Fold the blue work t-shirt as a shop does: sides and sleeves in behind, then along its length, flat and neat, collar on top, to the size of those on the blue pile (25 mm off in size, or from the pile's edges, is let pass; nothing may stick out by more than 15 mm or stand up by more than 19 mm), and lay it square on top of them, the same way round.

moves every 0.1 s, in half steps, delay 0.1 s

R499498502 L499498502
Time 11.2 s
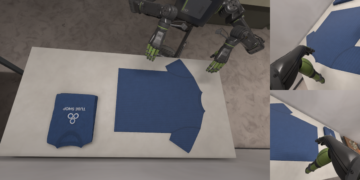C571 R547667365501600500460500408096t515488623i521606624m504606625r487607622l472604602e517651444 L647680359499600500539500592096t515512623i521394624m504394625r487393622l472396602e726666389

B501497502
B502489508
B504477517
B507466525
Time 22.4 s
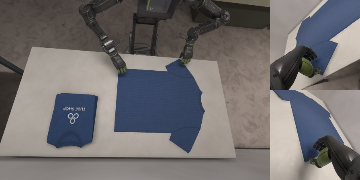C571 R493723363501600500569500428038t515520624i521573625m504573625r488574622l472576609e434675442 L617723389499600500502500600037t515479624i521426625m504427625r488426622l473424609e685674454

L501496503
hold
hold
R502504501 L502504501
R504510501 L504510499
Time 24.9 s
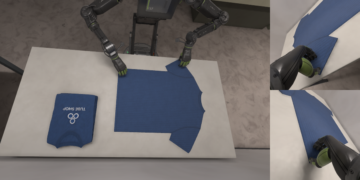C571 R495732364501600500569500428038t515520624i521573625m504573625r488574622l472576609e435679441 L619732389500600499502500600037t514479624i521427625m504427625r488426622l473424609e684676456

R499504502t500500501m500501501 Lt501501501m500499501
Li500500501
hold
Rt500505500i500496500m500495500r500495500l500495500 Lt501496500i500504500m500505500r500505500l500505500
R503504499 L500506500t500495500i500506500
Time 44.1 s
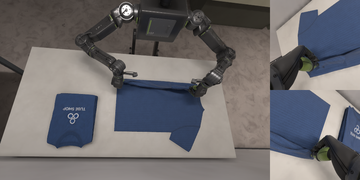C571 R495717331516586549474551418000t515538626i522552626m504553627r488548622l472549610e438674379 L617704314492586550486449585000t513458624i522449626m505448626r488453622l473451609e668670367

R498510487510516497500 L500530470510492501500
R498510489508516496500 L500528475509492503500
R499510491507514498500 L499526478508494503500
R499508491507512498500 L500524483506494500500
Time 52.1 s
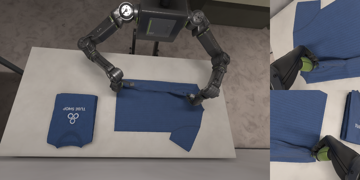C571 R495720327526581552464559427000t515538626i522552626m504553627r488548622l472549610e440677376 L617712307486581557481441579000t514458624i522449626m505448626r488453622l473451609e662673361

R500506494505502498500 L500514487508498503500
R498508489505502498500 L500520483509498503500
R498510487506502496500 L498524480509498503500
R500512487508504496500 L499526478512496502500
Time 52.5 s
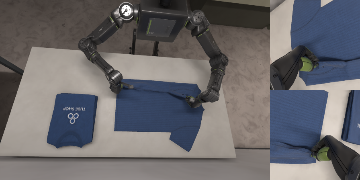C571 R495722325529578555465562430000t515538626i522552626m504553627r488548622l472549610e442678375 L616716303484576562481436574000t514458624i522449626m505448626r488453622l473451609e657674358

R498512487508504496500 L501528479512496502500
R498512487508504496500 L500526481511496504500
R500510487508504496500 L500524481511498504500
R499508491505502498500 L500522483509498503500
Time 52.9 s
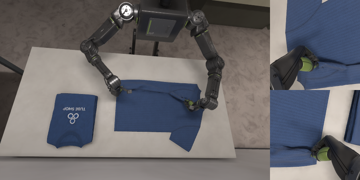C571 R495725322533573559464568436000t515538626i522552626m504553627r488548622l472549610e445679372 L616722298480569569481428567000t514458624i522449626m505448626r488453622l473451609e650675353

R498506493503502499500 L498516487506498500500
R499504496 L500508494504498499500
R500500500
R501498503500500500500
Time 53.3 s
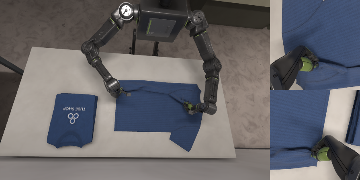C571 R495726321534572560464569437000t515538626i522552626m504553627r488548622l472549610e445680371 L616725296479567571480425564000t514458624i522449626m505448626r488453622l473451609e645675350

hold
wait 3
R499496502
hold
hold
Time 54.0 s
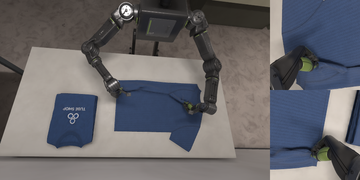C571 R495726321534572560464569437000t515538626i522552626m504553627r488548622l472549610e445679371 L616725296479567571480426564000t514458624i522449626m505448626r488453622l473451609e646675351

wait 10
L499498502498500499500
R500498500497500501500t503530487i497486494m500493496r499503500l499504500 L499496502496502501500t504476489i498513494m500506496r499496500l499496500
R500496500t501508496i499502499m500507499r499513501l498515501 L499496502494502500500t503497497i499497499m499493499r500490501l498489501
R500496500497500503500t500486499i500517499m500521501r499521500l499522501 L500496500494500498500t501517500i500482500m500483500r500480500l499477501
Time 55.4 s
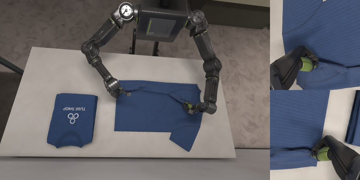C571 R495726320533573560464568436000t514539625i520554626m503555626r487552622l471554610e445679371 L616725296479569570481427566000t514457623i523448626m504445625r487449622l472447610e647675351

R500496500495500502500t501480500i501515499m501516500r500521500l502517500 L501496496494500498500t501524501i499483500m500481500r500481500l501479500
R499496497495500502500t500479500i500517499m501512499r501513499l502510499 L500494494494502498500t501523501i498484499r501487499
R498494495492500504500t500490500i500509500r501507499l501507499 L500494494492502497500t500510501i498491500r500491499l501494499
R498492493490500505500t500498499i500504500m500503499 L499494491489504496500t500502500l500497499
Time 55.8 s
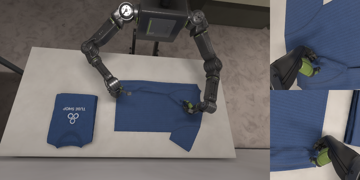C571 R494726319532576556463565433038t515520624i521573625m505572626r487573622l472573610e445679372 L616724294481572567480431570038t515480624i521428625m504427625r488429621l473426610e647675351

R498492487487502506500 L499494485482506496500r500497500
R500492477484504509500t500501500 L499492478478508496500
R501490468481504512500 L499490474477508494500
R500488464479504512500 L499490472477508494500
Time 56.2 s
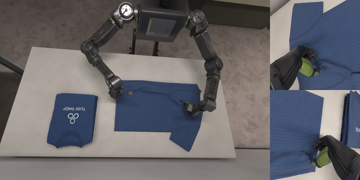C571 R494725314527584546457554427038t515520624i521573625m504574625r487574621l472576609e446678370 L616723289488582556482443580038t515480624i520426626m504426625r488426621l472424609e649674352

R497486461479504512500 L498488470474510495500
R497482461478506514500 L500484470473510497500
R499476461478508514500 L499478472473510497500e513490505
R501470460478506514500 L501474473474510495500
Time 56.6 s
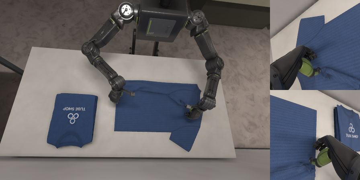C571 R493721304520593531449537422038t515520624i521573625m504574625r487574621l472576609e448677368 L616720281494592539487460591038t515480624i520426626m504426625r488426621l472424609e651673353

R499466461480506514500 L501470473476508496500
R498468463483506513500 L500470475479508499500
R499470466484506509500e513484481 L499474478482508498500
R500472470487504508500 L500478483486506497500
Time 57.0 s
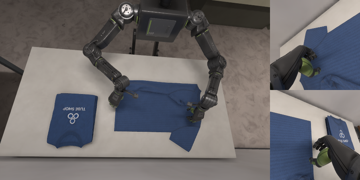C571 R492715295512598517443521421038t515520624i521573625m504574625r487574621l472576609e451674363 L616715275498597524493476597038t515480624i520426626m504426625r488426621l472424609e653672354

R500482483 L499486491492502499500
R499494497497500501500 L501492498
hold
hold
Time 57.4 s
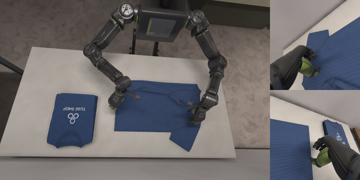C571 R492713292510598514442517420038t515520624i521573625m504574625r487574621l472576609e451673362 L616713273499598521493479598038t515480624i520426626m504426625r488426621l472424609e653671354

R500498517497498501500t500505500i500495500m500495500r500496500l501496500 L500498519497506501500t500495500i501506500m500505500r500505500l500506500
R503500533495494502500 L499500534494510500500
R503500546495490502500t500505500i500495500m500495500r500496500l500496500 L497500544491512501500t500495500i500507500m500505500r500505500l500505500
R504500550495488502500t500504500i500495500m500495500r500496500l500496500 L496498547491514501500t500496500i500505500m500505500r500505500l500504500
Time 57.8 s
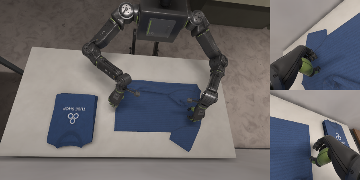C571 R492713298508599512445514418028t515525624i521568625m504569625r487570621l473572609e448674366 L616714279500599517500483599028t515475624i521432626m504431625r488431621l472430609e659673359

R503502552494488504500t500504500i500496500m500496500r500496500l500495500 L495500551491516501500t500496500m500504500
R502504554494486504500t500507498i500496499m500498499r500496500 L494504553491518501500t500500499m500501500
R503508556492486504500t500502500i500499500m500499500 L496506554489520500500t500495499i500504499m500502499
R505508559492486504500t500506498i500497499m500498499 L496506554489520500500t500499501i500500499m500501500l500501500
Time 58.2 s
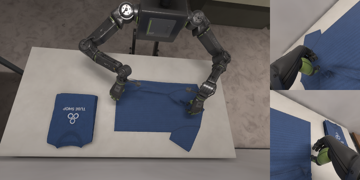C571 R493715309504600507454508412018t515531623i521564625m504565625r487565621l473567610e442675373 L615715290501600509513491599021t515472624i521436626m504435625r488435621l472432609e668674368

R504508561492484504500t501512497i500493498m500496499e472496537 L495508556489520502500t500497500i500502499
R504512561492484504500t500501500i500499500m499500500e471494539 L493510555490520503500t501493498i500503499m500503499
R505516563493484502500t500503500i500499500m500499500 L494514553490520503500t500501500i500499501m500501500
R505520563493484502500t499491502i500505501m500502501 L495518551492522504500t499503501m500499500
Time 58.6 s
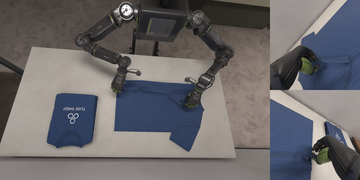C571 R494718324500600500466500406011t515536623i521561624m504563624r487565621l473567610e435674382 L613718303500600500530500595016t516468624i521438625m504437625r488435621l472433609e675674378

R505524559493484502500i500503501 L495522549493522502500
R504526550493484502500i500503501 L495524543493520502500m500499500
R501524534495488502500 L498524529495516502500
R502522520497492501500 L500524517497510501500
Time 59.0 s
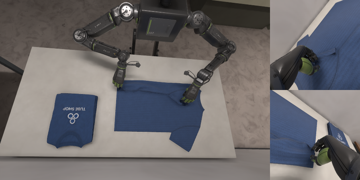C571 R495724333499600495476495403020t515529624i521564625m504564625r487565621l473567610e431675390 L613724310498600495543505590020t515471625i521436626m504436625r488435621l472433609e680673387

R500522511 L499522510499506502500
R500522506 L500520506
R501520504 L501518504500500500500
R501518504 L501516504
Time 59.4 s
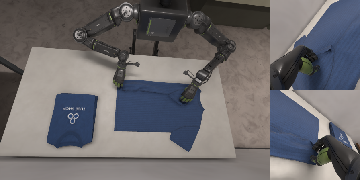C571 R495728334499600495477495403020t515529624i521564625m504564625r487565621l473567610e431676392 L613728311497600496545505589020t515471625i521436626m504436625r488435621l472433609e680674388

R499514504 L499514504
R499512502 L499510504
L499504502
hold
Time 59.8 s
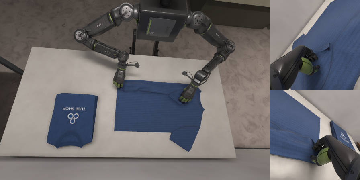C571 R495731334499600495477495403020t515529624i521564625m504564625r487565621l473567610e432677393 L613731311498600495544505589020t515471625i521436626m504436625r488435621l472433609e680675388

R499498502
Lt501500500
R499500502t500493500i500506500m500506500r500506500l500507500 L500500500t501505500i500494500m500495500r500495500l500494500
R500502500t500481500i500518500m500514500r500514501l500517500 L498502499t501519499i500482499m500483500r500483500l499483500
R499504496t500471500i500528500m500527500r500529500l499527497 L497502497t501535498i500472500m500476501r500475501l500478500
R498502495t501470500i500535498m500526501r500526500l499524495 L497502497t501548494i500469500m500470501r500472502l500472494
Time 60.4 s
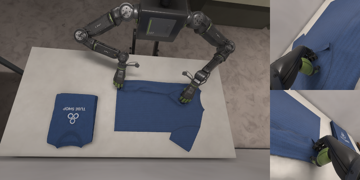C571 R495732334499600495477495403041t515519624i521576626m504574625r487575622l472579610e432678393 L612731311497600495544505589041t515480624i521425626m504425625r488424622l471421610e679676388

R498500495t501478499i500520499m500526499r500518499l500514496 L499502497t501543491i500478499m500478500r500479500
R498500495t500491499i500506499m500521498r500508499 L499502497t501528490m500481499r500487498l501488494
R500498494t500499500i500497501m500515498l501502499 L498500495i500494498m500487498r500491498l500494497
R498498493 L498498495t499491504m500490498
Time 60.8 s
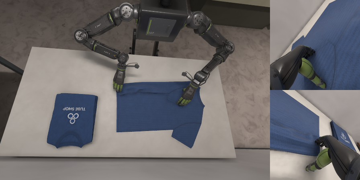C571 R494732333499600495477495403095t515493624i521601625m504605624r487599621l472599605e432678392 L612731310498600496544505589096t517528616i521397625m504396626r488397622l472398604e679677387

R498498495m500498501 L498498495t500485508m500494499
R497498497m500492501 L498498495t499485507
R499498496m500491501 L497498497t499492503m500502500
R499500496m500494501 L497498497t499495502m500505501
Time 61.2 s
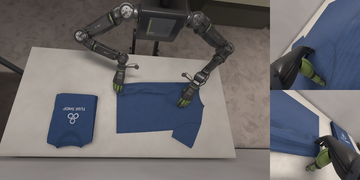C571 R494732331499600495477495403093t515494624i521599626m504604625r487600621l473597606e432678392 L611731308498600496544505589096t516516622i521394624m504388624r488393621l472396602e678677386

R499500496 L498500495t499495502
R498498495 L498500495e498498493
R498498495m500499500e499494496 L497498497t499495501e498496493
R498498495m500499500 L497500497t500496501m500501500
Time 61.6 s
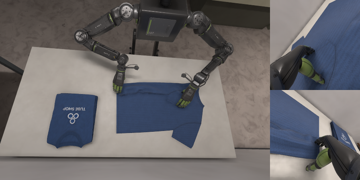C571 R494732330499600495477495403091t515494624i521599626m504600625r487600621l473598606e432677391 L611731307498600496544505589096t515513623i521394624m504393625r488393621l472396602e677677384

R498498495 L498500495
R499500496 L498500495
R499498496 L498500495
R499498496 L496500494
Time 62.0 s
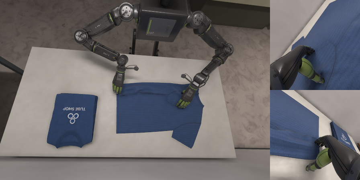C571 R494732329499600495477495403090t515494624i521599626m504599625r487600621l473598606e432677391 L610731306498600496544505589096t515512623i521394624m504394625r488393621l472396602e677677383

R498498495m499500500 L496500494
R498498495 L498500495t501497501
R498500495 L498500495
R499500496m500501500 L497500497
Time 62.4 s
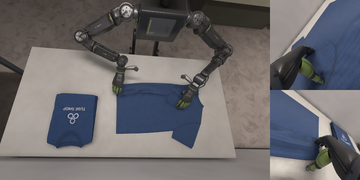C571 R493732327499600495477495403090t515494624i521599626m503599625r487600621l473598606e432677390 L609731305498600496545505589096t515512623i521394624m504394625r488393621l472396602e676678382

R499498496 L497500497
R499498496 L498500495
R499498497 L496500494t501496500
L495500496
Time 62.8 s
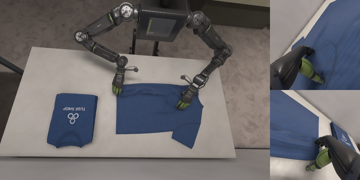C571 R493732326499600495477495403090t515494624i521599626m504599625r487600621l473598606e433677390 L609731303498600496544505589096t515512623i521394624m504394625r488393621l472396602e675678381

L497500497
Rm501501500 L498500495t501496501
L498500495
Lt500497501
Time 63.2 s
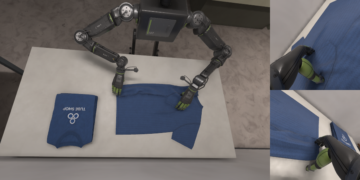C571 R493732326499600495477495403090t515494624i521599626m504600625r487600621l473598606e433677390 L608731302498600496544505589096t516510623i521394624m504394625r488393621l472396602e674679380

Lm500499500
hold
Rm499500500 Lt500498500
hold
hold
Lt499498501
Rm500499500
hold
L499500502
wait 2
Lm500501500
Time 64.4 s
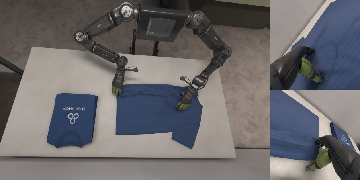C571 R493732326499600495477495403090t515494624i521599626m504599625r487600621l473598606e433677390 L608731302498600496544505589096t515509623i521394624m504393625r488393621l472396602e674679380

Rt500503500i500498500m500497500r500496500l500497501 Lt500496502i500503501m500503500r500503500l500501501
R499492502t500513500i500489500m500488500r500487500l500489504 L499494502t500483502i500517501m500512500r500512500l500508504
R499484502i500489500m500488500r500487500l500488503 L499486502500500500500t500485501m500512500r500512500l500509505
R500474500t500512500i500490500m500488500r500487500l499488501 L500478500t500489500i500513500m500512500r500512500l500511505
R500468500t500512500i500490500m500488500r500489500 L501470498500500500500t500493499i500513500m500512500r500512500l500511503
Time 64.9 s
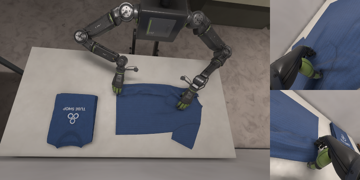C571 R493729326499600495477495403065t515507624i521587626m504586625r487585621l473582611e432676390 L608729302498600496544504590071t515495625i521411625m504406625r488406622l472406607e674678380

R500464500503500499500t500505500i500490500m500495500r500495500 L501464498503498499500t500489499i500512500m500512500r500512500l501511502
R501460498504502499500t500504500i500496500m500495500r500496500 L499460497505496498500t500490500i500505500m500512500r500512500l500510500
R500454487507504498500t500503500i500496500m500497500 L497456490507490498500t500496500i500503500m500505500r500505500l500503499
R497452471511508498500t499500500i500498500m500499500 L498454480510484497500t500497500m500505500r500504500l500503500
